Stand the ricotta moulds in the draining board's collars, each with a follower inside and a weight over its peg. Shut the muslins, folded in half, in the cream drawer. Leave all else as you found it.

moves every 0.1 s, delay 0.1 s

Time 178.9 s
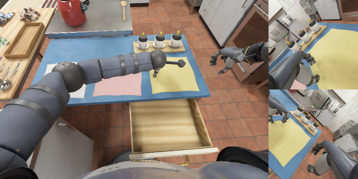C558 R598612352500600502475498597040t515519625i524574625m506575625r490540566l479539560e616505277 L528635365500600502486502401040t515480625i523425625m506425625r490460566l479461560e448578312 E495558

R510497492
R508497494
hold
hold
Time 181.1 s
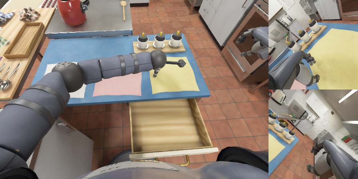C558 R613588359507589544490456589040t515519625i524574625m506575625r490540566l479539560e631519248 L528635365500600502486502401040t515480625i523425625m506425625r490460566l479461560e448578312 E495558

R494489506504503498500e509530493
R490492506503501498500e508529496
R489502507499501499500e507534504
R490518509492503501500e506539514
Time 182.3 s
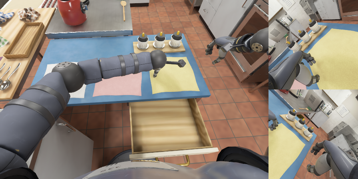C558 R589608363501600508479492597040t515519625i524574625m506575625r490540566l479539560e633557266 L528635365500600502486502401040t515480625i523425625m506425625r490460566l479461560e448578312 E495558

R488510497493496502500
R495507498
hold
R500500499500500500500
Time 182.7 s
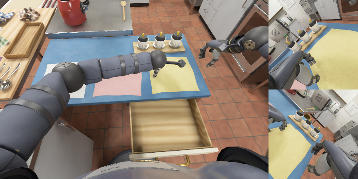C558 R585611362500600502475498597040t515519625i524574625m506575625r490540566l479539560e632559268 L528635365500600502486502401040t515480625i523425625m506425625r490460566l479461560e448578312 E495558

hold
hold
R497505503 L499501500
R493511505 L499502500
R490517507499500500500 L499503500499500500500
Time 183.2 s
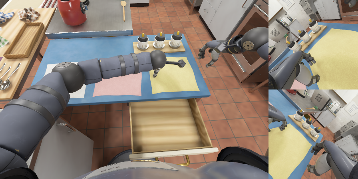C558 R585613363499600502475498597040t515519625i524574625m506575625r490540566l479539560e632560269 L528635365500600502486502401040t515480625i523425625m506425625r490460566l479461560e448578312 E495558

R488520508 L499503500
R489524508 L500503500
R490525507 L500503500
R492525506 L500502499
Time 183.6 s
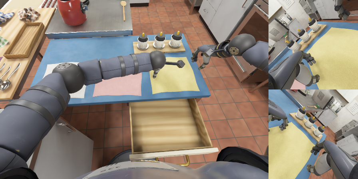C558 R580622366499600501475499597040t515519625i524574625m506575625r490540566l479539560e629565274 L527636365500600501486501401040t515480625i523425625m506425625r490460566l479461560e448578311 E495558

R493525504 L500502499
R495523503 L500502500
R496520501 L500502500
R498517500 Le500497501
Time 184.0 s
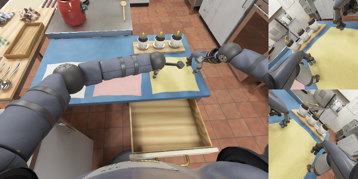C558 R578632368499600501475499597040t515519625i524574625m506575625r490540566l479539560e627570277 L528637365500600501486501401040t515480625i523425625m506425625r490460566l479461560e448579311 E495558

R500514500 L500501500
R500510500
R500507500
L499501500
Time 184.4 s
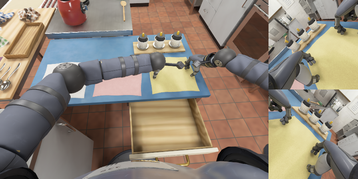C558 R577638368499600501475499597040t515519625i524574625m506575625r490540566l479539560e625572277 L528638365500600501486501401040t515480625i523425625m506425625r490460566l479461560e448578311 E495558

R500501500
hold
L500500500
Rt500505499i500497500m500496500 Lt500495500i500504500m500504500
Rt500505500i500496500 Lt500494500
Ri500496500m500496500 Lt500494500i500504500m500505500
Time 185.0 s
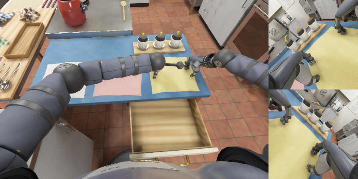C558 R577638368500600501475499597039t515520624i524573625m506574625r490540566l479539560e625573278 L528638365500600501486501401038t515480625i523426625m506426625r490460566l479461560e448579311 E495558

Rt500505500i500496500m500496500 Lt500495500i500504500m500504500
Rt500506499i500496500m500496500 Lt500495500i500504500m500504500
Ri500496500m500496500 Lt499495500i500504500m500504500
R500501501500500500500t500506499i500496500m500496500 Lt499495499i500504500m500505500
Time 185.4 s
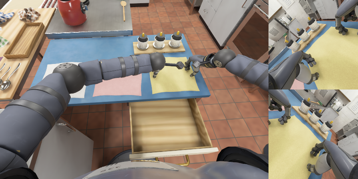C558 R577638368500600501475499597031t515522625i524568625m506568625r490540566l479539560e625573278 L528638365500600501486501401026t516473625i523432625m506432625r490460566l479461560e448579312 E495558

Rt500504500i500496500m500496500 Lt500494499i500504500m500505500
Ri500496500m500496500 Lt500495500i500504500m500505500
Rt500505500i500496500m500495500 Li500505500m500505500
Rt500506500i500496500m500495500 Lt500497500i500505500m500505500
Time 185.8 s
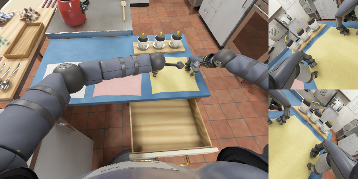C558 R578638368500600501475499597022t515525625i524562625m506562625r490540566l479539560e625573278 L528638365500600501486501401013t515466624i523438625m506439625r490460566l479461560e448579311 E495558

Rt500507500i500496500m500495500 Lt500495500i500505500m500505500
Rt500502499i500496500m500495500 Lt500495500i500505500m500505500
Ri500496500m500495500 Lt500495500i500505500m500505500
Ri500495500m500495500 Lt500495500i500505500m500505500
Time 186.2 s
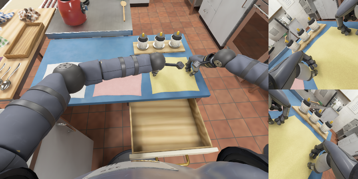C558 R578638368500600501475499597016t515527625i524558625m506557625r490540566l479539560e625573278 L528638365500600501486501401003t515462625i524443625m506444625r490460566l479461560e448579312 E495558

Ri500495500m500495500 Lt500494500i500505500m500505500
Ri500495500m500495500 Lt500494500i500505500m500505500
Ri500495500m500494500 Lt500494500i500506499m500505500
Ri500495499 Lt500493497i499504498m500503498
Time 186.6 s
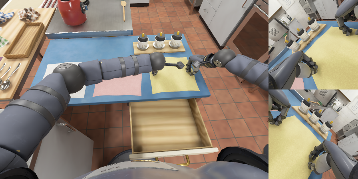C558 R577638368500600501475499597010t515527624i524552626m506552626r490540566l479539560e625573278 L528638365500600501486501401000t515458626i524448626m506450626r490460566l479461560e448579311 E495558

Rt500505499i499498499m500497498r500500499 Lt501483494i497509497m499509496r500500497l500500498
Rt501514497i498495498m500494496r500500497l500500498 Lt502475491i496511496m498512494l501500497
R500501499t501520495i498493497m499492495 Lt502474490i497511495r500500497
Rt499502501i501499500m500499501r500500501l500500501 Lr500500497l501499497
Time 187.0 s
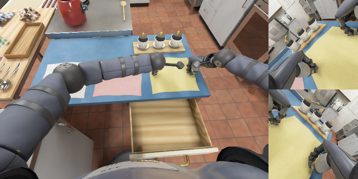C558 R577638368500600501475499597000t516533623i523547624m506547624r490540565l479539559e625573278 L528638365500600501486501401000t515458626i523452625m507452626r490460564l479461558e448579311 E495558

Rt499499502 Lr500500497
Rt500501502 Lr500500497l500500498
Rt500503501 Lr500500497l500500498
Rt500505500 Ll500500498
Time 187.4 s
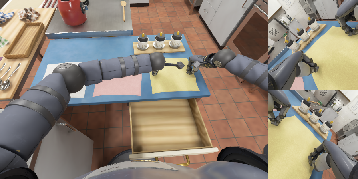C558 R577638368500600501475499597000t515536624i524547625m506546625r490540566l479539560e625573278 L527638365500600501486501401000t517456625i526452625m508452626r490460561l479460555e448579311 E495558

Rt500506500i500501500 Lt501476490i494510496r500499497l500499498
Rt500507500 Ll500499498
Rt499502499i500506501m500508500 Lt501477491i495510496m497510494
R500500501t499492498i499514500m501516499 L500499500t500491497i500499500m499500498r500500502l500500501
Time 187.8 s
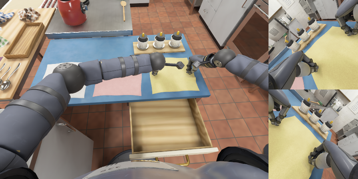C558 R577638368500600501475499597000t515538626i524549625m506547626r490540566l479539560e625573278 L528638365500600501486501401000t517456625i525451625m508452626r490459557l478459552e448579312 E495558

R500498501t499480497i500516500m500519500 L500497500t498519501i502480502m501479501r500501504l501501504
R499496500t500470497i501526500m500524500 L500495501t499533500i500465502m500466501r500501508l501502507
R499495499t500472499i500528500m499525500 L500495500t499536499i499468500m499465500l500501505
R500496500t500483501i499521500m500521500 L500496499t500525498i498480498m498478498l500501504
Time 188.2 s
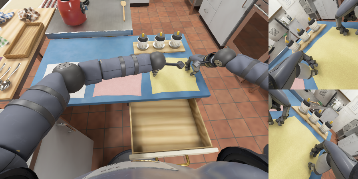C558 R577637368500600501475499597032t515521623i524568625m507569626r490540566l479539560e625572277 L527637365500600501486501401023t515471627i527433628m509433627r490460562l479460556e448578311 E495558

R501497500i499511500m500512500 Li498490498r500500502l500500502
R500498500 L500498500
R500498500
hold
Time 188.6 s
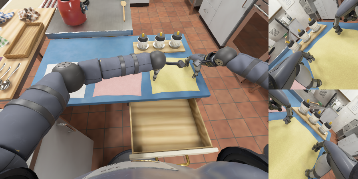C558 R577636368500600501475499597070t515504624i524589626m506589625r490540566l479539560e626572277 L528636365500600501486501401070t515496625i524411626m507411625r490460566l479461560e448578312 E495558

hold
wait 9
R500501500 L499501500
R500502500
R499503500 L500502500
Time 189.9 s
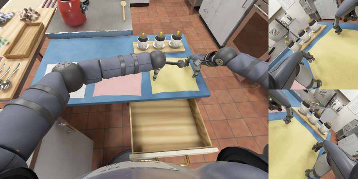C558 R577636368500600501475499597070t515504624i524589626m506589625r490540566l479539560e626572277 L528636365500600501486501401070t515496625i524411626m507411625r490460566l479461560e448578312 E495558

R499503500 L500503500
R500503500 L500504500
R500503500 L500503500
L500503500
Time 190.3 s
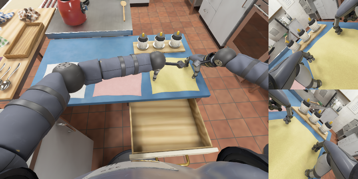C558 R577637368500600501475499597070t515504624i524589626m506589625r490540566l479539560e625572277 L527637365500600501486501401070t515496625i524411626m507411625r490460566l479461560e448578311 E495558

R499502499
R500502499 L500502500
hold
R500501500
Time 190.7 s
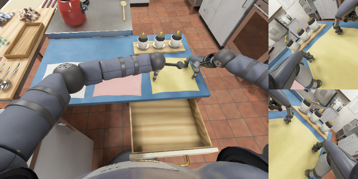C558 R577638368500600501475499597070t515504624i524589626m506589625r490540566l479539560e625573277 L528638365500600501486501401070t515496625i524411626m507411625r490460566l479461560e449579311 E495558

L499500500
hold
hold
Lt499500500
hold
Rt501501500 L499501500
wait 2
Rt500505500i500497500m500496500 Lt499496500i500503500m500504500
Rt500512500i500489500m500488500 Lt499489500i500511500m500512500
Rt500512500i500489500 Lt499489500i500511500
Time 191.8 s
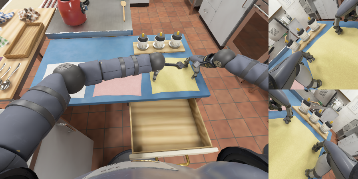C558 R577638368500600501475499597069t515505624i524589626m506589625r490540566l479539560e625573278 L527638365500600501486501401069t516495625i524411626m507412625r490460566l479461560e448579311 E495558

Rt500505500i500499500m500498500 Lt500489500i500504500m500505500
Rt501517498i499495499m500493498r500500497l500500498 L500501501t500497500i500503500m500503500
Rt502528495i499489498m499488497l501500497 Lt500497500
Rt502530494i499486498m499486497r500500497 Lt500496500
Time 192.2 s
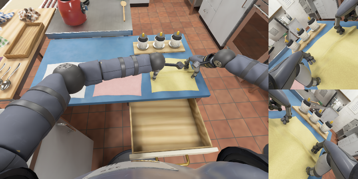C558 R577638368500600501475499597052t515513624i524580626m507580625r490540566l478539559e625573278 L527638365500600501486501401052t515488625i524421626m507422625r490460566l479461560e448579312 E495558

Rt502520495i499488498m500489498r500500497l501501497
Rt500504500i500494500m500494500r500500497
Rt499496502m500498501r500500497l500500498
Rt499493503m500500502r500500497l500500498 Lt500494499i500504499m500503499
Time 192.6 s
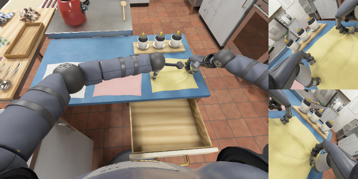C558 R577638368500600501475499597007t517542619i522565623m506564622r490540562l479540555e625573278 L527638365500600501486501401050t515488625i524422626m507423625r490460566l479461560e448579311 E495558

Rt499494503l500500498 Lt501483497i499509498m499508498r500500498l500500498
Rt499495502i501500501r500501498l500501498 Lt502474495i499513498m499512497r500500497l501500497
Rl500501499 Lt501481497
Rt500497501m500500501r500501501l500500501 Lt500494500m500505500r500500497l501499497
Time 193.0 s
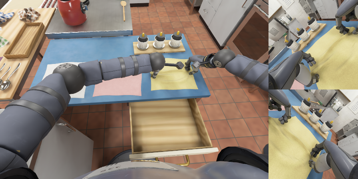C558 R577638368500600501475499597014t515535623i523564624m506564624r490540559l479540553e625573277 L527638365500600501486501401027t516473622i523431624m506431623r490460564l479461558e448579311 E495558

Rr500500502l501499502 Lt499515503i501490502m501491503r500500502l500500502
Rt500498501r500500503l501499503 Lt499518503i501487502m501487503r500500502l500500502
Rt500498501r500500503 Lr499499503
Rr500500503l500500502 Lt500509501i500494500l500500501
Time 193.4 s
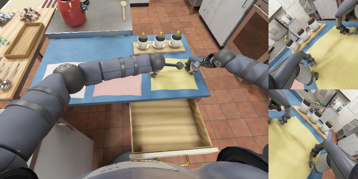C558 R577638368500600501475499597016t515533623i524564625m506564625r490541560l479540555e625573277 L527638365500600501486501401033t515476624i524428625m506428625r491460565l479461558e448579311 E495558

Rl500500502 Lt500507500r500500501l500500501
R500500500 L500500500i500499500
Rr500500501 Lt500506500m499498500
Rl500500501 Li500501500
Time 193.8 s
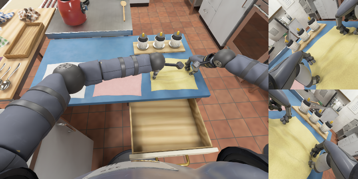C558 R577638368500600501475499597016t515532624i524564625m506564625r490541563l479540557e625573277 L527638365500600501486501401046t515484624i524422625m507424625r490460566l479461559e448579311 E495558

Lt500502501
Rr500500501 Lt500504500i500498500m500496500
Rt501506498i499496499m500496499 L500498500t500509500i500493500m500492500
Rt501515495i499492498m500492497r500500498l500500498 L500495500t500509500i500493500m501494500
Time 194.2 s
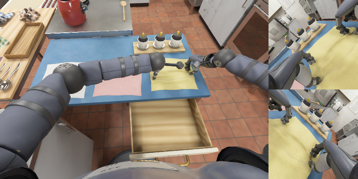C558 R577638368500600501475499597016t515533624i524564625m506564625r490541564l478540558e625573277 L527638365500600501486501401052t515488624i524422625m506420625r490460566l479461559e448579311 E495558

Rt503524490i498488496m500488495 L500492500t500504500
Rt502520492i499490497m500490496r500500497l501501498 L500491500t500498500
Rr500500497l501501498 L500491500
Ri499491497m499494498l501501498 L500492500t500497500
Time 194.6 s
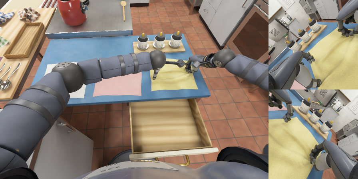C558 R577638368500600501475499597000t517546620i523558624m506555622r490541562l479540556e625573277 L527635365500600501486501401062t515493624i524416625m507415625r490460566l479461559e448578312 E495558

Rt501514494i498490497m499493498r500500497l500500498 L500494500
Ri498489496m499493497l500500498
Rt501515493m500494497r499501497l500500498 L499498500
Rt501515493i499488496m500495498l500501498
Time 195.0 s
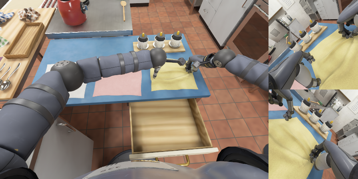C558 R577638368500600501475499597000t517547620i523558624m505551621r490541558l479541553e625573277 L527633365500600501486501401060t515491624i524416625m507415625r490460566l479461559e448577312 E495558

hold
Rt501516493m500495498r500501499l500501499
Ri497487496m500495498
Rt501516492m500494498r500501499
Rt501517492
Ri498486494m499494497
Rt502517492m499493497
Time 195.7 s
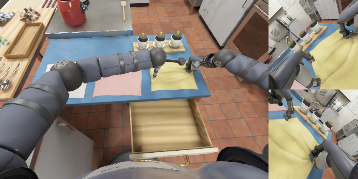C558 R577638368500600501475499597000t517549620i523557626m506550622r490543556l478542551e625573277 L527632365500600501486501401060t515491624i524416625m507415625r490460566l479461559e448577312 E495558

Ri497485494
hold
Rt502516492m500493496
hold
R500500500
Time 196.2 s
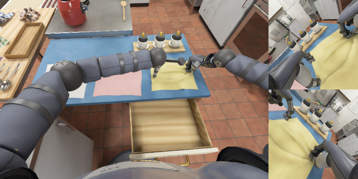C558 R577638368500600501475499597000t517550621i524555625m506549623r490543556l478542551e625573277 L527632365500600501486501401060t515491624i524416625m507415625r490460566l479461559e448577312 E495558

R500498500
R500495500
R500493500
R500492500 L500500499
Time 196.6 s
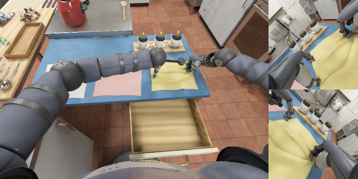C558 R577637368500600501475499597000t517550621i524555625m507549623r490543556l478542551e625572277 L527633365500600501486501401060t515491624i524416625m507415625r490460566l479461559e447577312 E495558

R500492500
R500492500
R500491500
R500492500
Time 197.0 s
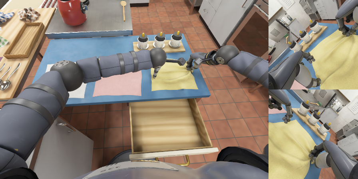C558 R577633368499600501475499597000t517550621i524555625m507549623r490543556l478542551e626571277 L527633365500600501486501401060t515491624i524416625m507415625r490460566l479461559e447577312 E495558

R500493500
R499495500
R499497500
hold
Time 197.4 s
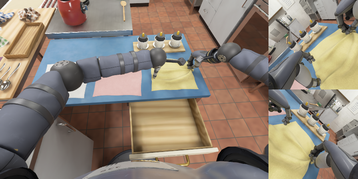C558 R577631368500600501475499597000t517550621i524555625m507549623r490543556l478542551e626570277 L527633365500600501486501401060t515491624i524416625m507415625r490460566l479461559e447577312 E495558

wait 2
L501500501500498500500t500495500i500505500m500505500
L502500501500496500500
L503501501t500495500i500505500m500505500
L503502501t500499500i500501500m500501500
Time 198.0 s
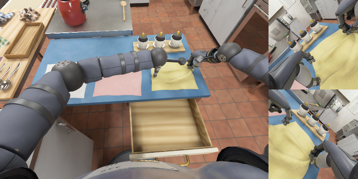C558 R577631368500600501475499597000t517550621i524555625m507549623r490543556l478542551e626570277 L528633365500600501489501401053t515487624i524420625m507419625r490460566l479461559e449577312 E495558

L503503501t500492500i500504500m500504500r500500499l500500499
L502504501t500498500i500502500m500502500r499500500l500500501
L501505500t500493499i500504499m500504499r500500499l500500499
L501506499t500502500i500499500m499500500r500500501l500500501
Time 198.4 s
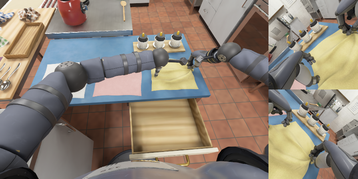C558 R577631368500600501475499597000t517550621i524555625m507549623r490543556l478542551e626570277 L529634366500600501490501401044t515482624i524423625m507423625r490460566l479461559e451577312 E495558

L500506499m500499500
L500506500
L499505500
L500503500
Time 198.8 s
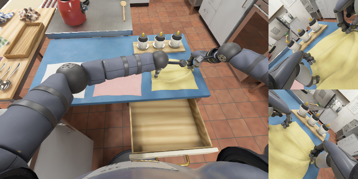C558 R577631368500600501475499597000t517550621i524555625m507549623r490543556l478542551e626570277 L529636366500600501490501401046t515483624i524423625m506423625r490460566l479461560e451579311 E495558

L500502500
L500502500
hold
hold
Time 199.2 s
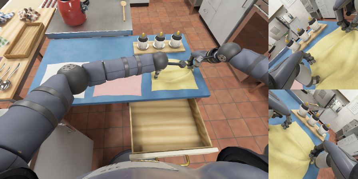C558 R577631368500600501475499597000t517550621i524555625m507549623r490543556l478542551e626570277 L529638366500600501490501401046t515484624i524423625m507422625r490460567l479461560e451579311 E495558

hold
Lt500495500i500505500m500504500
hold
Lt500495500i500505500m500504500
Lt500496500i500505500m500504500
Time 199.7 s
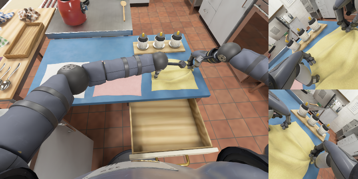C558 R577631368500600501475499597000t517550621i524555625m507549623r490543556l478542551e626570277 L529638366500600501490501401037t515479624i524427625m507426625r490460567l479461560e451579311 E495558

Lt500496500i500505500m500504500
Lt500496500i500505500m500504500
Lt500496500i500505500m500504500
Lt500495500i500505500m500504500
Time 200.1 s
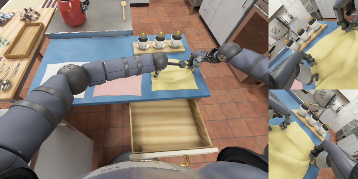C558 R577631368500600501475499597000t517550621i524555625m507549623r490543556l478542551e626570277 L529638366500600501490501401029t515475625i524433625m507431625r490460567l479461560e451579311 E495558

Lt500495500i500505500m500504500
Lt500495500i500505500m500504500
Lt500495500i500505500m500504500
Lt500495500i500505500m500504500
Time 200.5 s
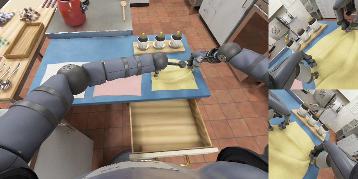C558 R577631368500600501475499597000t517550621i524555625m507549623r490543556l478542551e626570277 L529638366500600501490501401017t515470625i524439625m507436625r490460567l479461560e451579311 E495558

Lt500495500i500505500m500504500
Lt499495500i500505500m500504501
Lt499494500i500506500m500504501
Lt500494500i500506500m500505500
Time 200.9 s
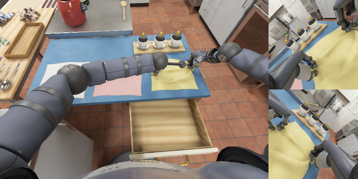C558 R577631368500600501475499597000t517550621i524555625m507549623r490543556l478542551e626570277 L529638366500600501490501401006t515464625i524445626m507441626r490460567l479461560e451579311 E495558

Lt500494499i500506499m500506499
Lt500493499i499505498m500506499
Lt500493500m500506500
Lm500506499
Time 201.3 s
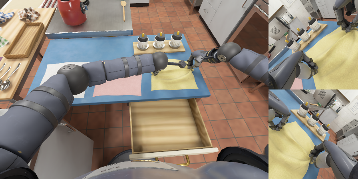C558 R577631368500600501475499597000t517550621i524555625m507549623r490543556l478542551e626570277 L529638366500600501490501401000t515460625i524451625m507446626r490460567l479461560e451579311 E495558

Li499500500m499503498
Lt501483494i498507498m499510495r500500498l500500498
Lt502472489i496512496m498515493r500500497
Lt504466484i495516493m498518490r500500497l501500497
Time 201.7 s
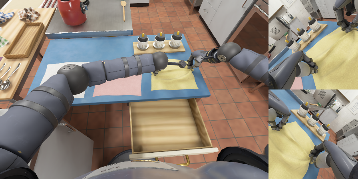C558 R577631368500600501475499597000t517550621i524555625m507549623r490543556l478542551e626570277 L529638366500600501490501401000t515458626i524451625m507446627r490460565l478461559e451579311 E495558

Lm498518490r500500497
Lr500500497l501499497
Lt504472486m499512493r500500497
Lt503471486r500500497l500500498
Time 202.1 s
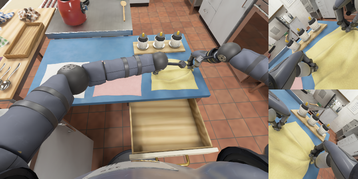C558 R577631368500600501475499597000t517550621i524555625m507549623r490543556l478542551e626570277 L529638366500600501490501401000t516453624i524451625m506453624r490460562l479460556e451579311 E495558

Lr500500497l500500498
L500498500l500500498
L500497500r500499498l500499498
L500495500l500499498
